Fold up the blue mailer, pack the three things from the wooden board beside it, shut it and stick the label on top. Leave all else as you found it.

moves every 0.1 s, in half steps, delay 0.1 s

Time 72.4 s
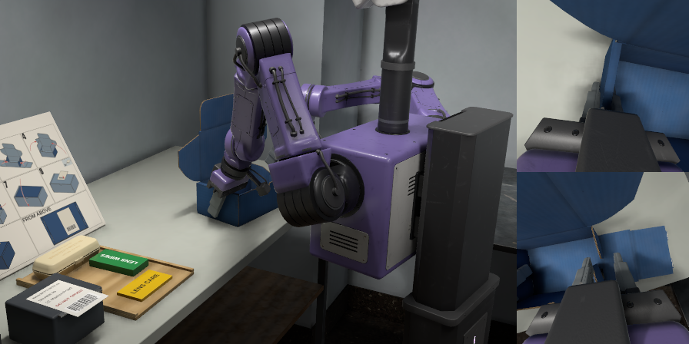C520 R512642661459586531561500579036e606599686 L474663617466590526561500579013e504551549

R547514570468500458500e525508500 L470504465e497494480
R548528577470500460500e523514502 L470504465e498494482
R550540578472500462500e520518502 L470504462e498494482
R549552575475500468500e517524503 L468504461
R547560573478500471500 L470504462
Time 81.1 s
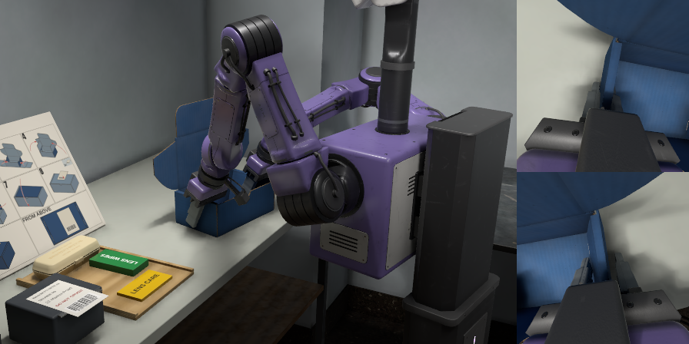C520 R495661643465590527560500580028e578595680 L463663603466590527561500579013e499548538

hold
hold
hold
hold
hold
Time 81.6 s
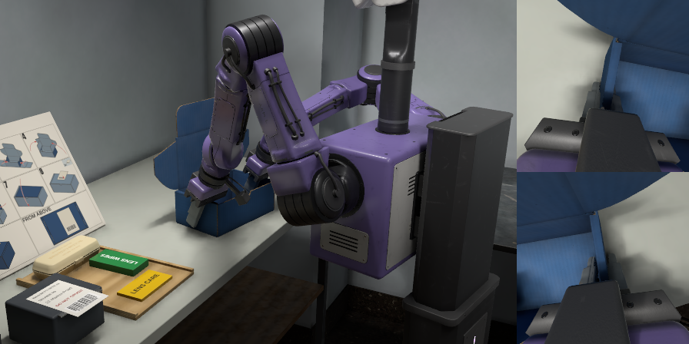C520 R496661645468590530560495580020e577594680 L463663603466590526561500579013e499548538

R503510506
hold
R503512506
R501514504
R501516504
R501518504
R503524506
R501528504
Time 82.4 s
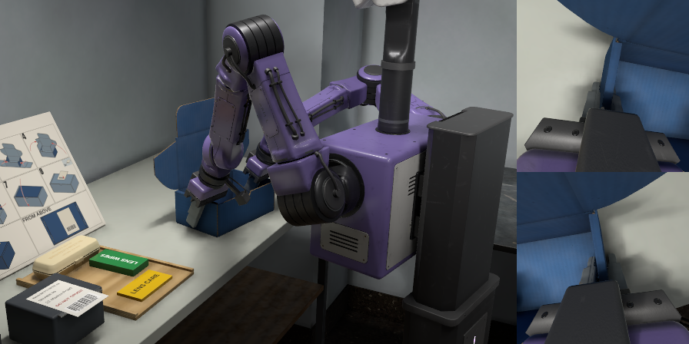C520 R496662645468590530560495580020e577594679 L463663603466590526561500579013e499548538

R501534504
R501538504
R503540506
hold
hold
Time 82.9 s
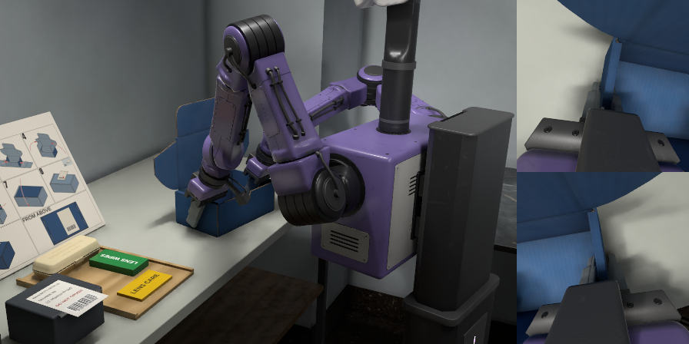C520 R496663644468590529560495580020e576594680 L463663603466590526561500579013e499548539

R500534506
R497520503500500503500e504516507
R494508500494500509500e513516510
R494506500e513514510
hold
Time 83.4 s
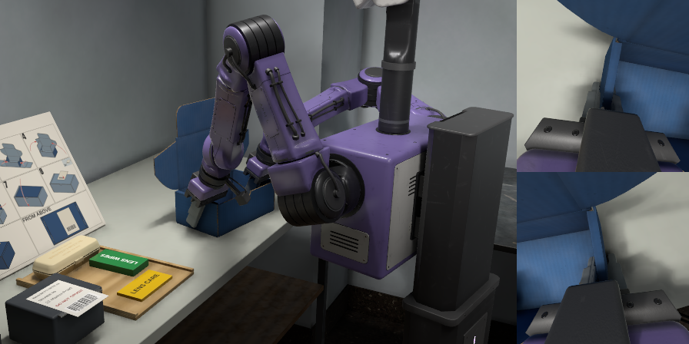C520 R496663644468591527560498580019e577595680 L463663603466590526561500579013e499549539

R494506503
hold
hold
R496508501503498503497
R496508501503498503496
hold
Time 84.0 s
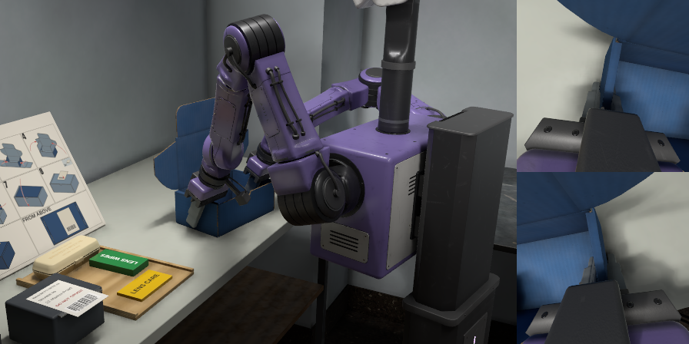C520 R495663644466590526561500579017e578596681 L463663603466590526561500580013e499548539

hold
R500504503506500500500
R503498503510500496500
R504496504514500494497
R503494506514498494500
hold
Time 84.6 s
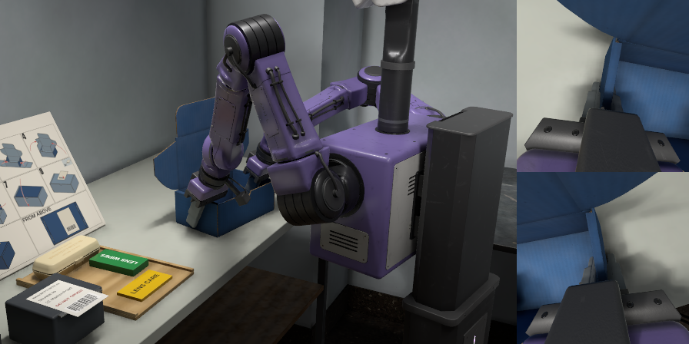C520 R496662644468590529561496579017e577594680 L463663603466590527561499579013e500548538

hold
R499502501503500500500
R497504500500500503497
hold
hold
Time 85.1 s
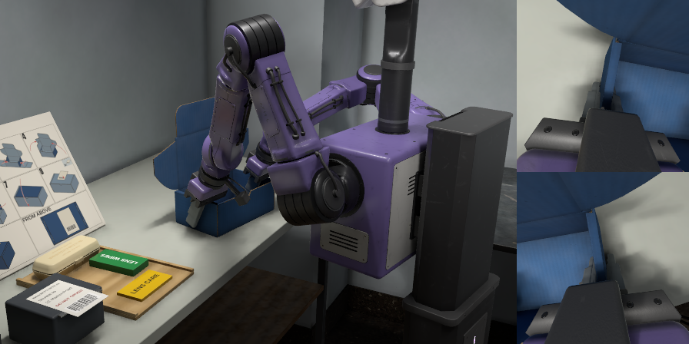C520 R496662645469590530560495579016e577593679 L463663603466590527561500579013e500548538

R497502500503500500497
hold
hold
hold
R500506500504500501496
R500510500504500501508
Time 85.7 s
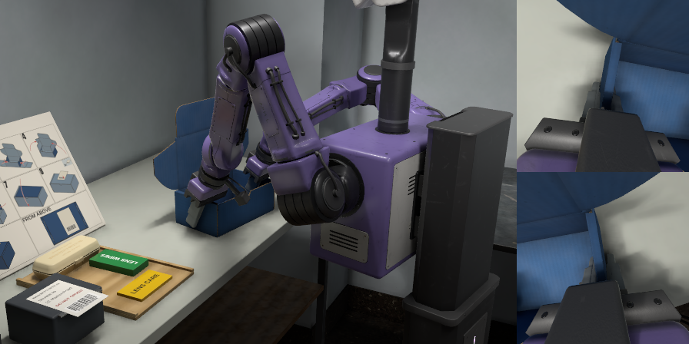C520 R496662644469590529561495579015e577594680 L463663603466590527561500579013e499548538

R499518501504500501500
R497524500501500501500
R497532500501500501500
R497538500e494520503
R499538501e489524500
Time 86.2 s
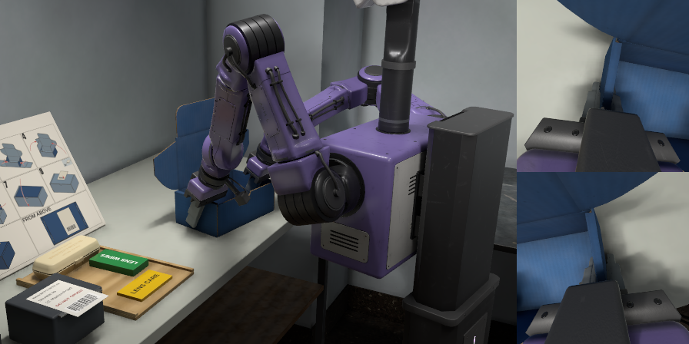C520 R496663644468590528561497579016e577594680 L463663602466590526561500579013e499548539

R499538501e493518502
Re492516500
R497534503
R494520500503500506500
R493506499500500508500
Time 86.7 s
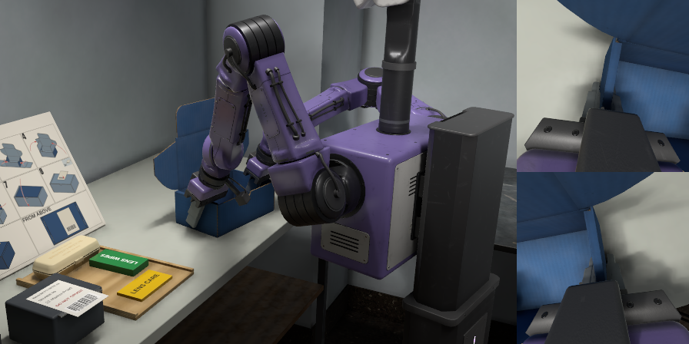C520 R496663644469591527561497579015e577595680 L463663602466590526561500579013e499549538

R493504499
hold
hold
hold
hold
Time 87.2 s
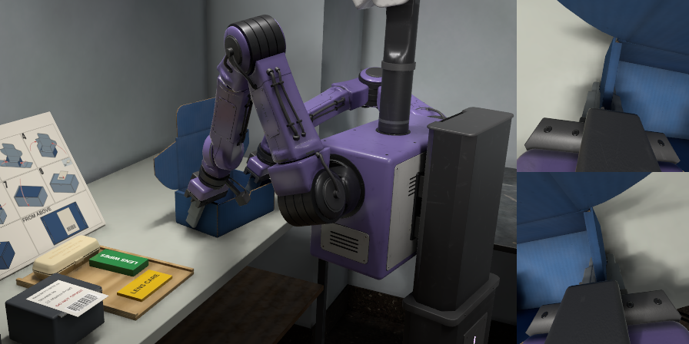C520 R496663644467591526561500579015e578595680 L463663602466590526561500579013e500548538

hold
hold
hold
hold
hold
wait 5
